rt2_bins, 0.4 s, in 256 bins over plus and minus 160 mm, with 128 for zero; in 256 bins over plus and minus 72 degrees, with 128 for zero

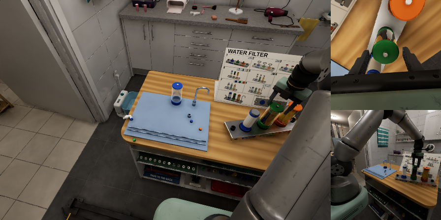R 577 -215 177, 1 0 -100, -67 -75 0, 68. Base. Camera 7 167 713, 63 14 -77, 22 -98 0

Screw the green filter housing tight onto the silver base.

0 128 128 110 128 129 129 98 128 128 128
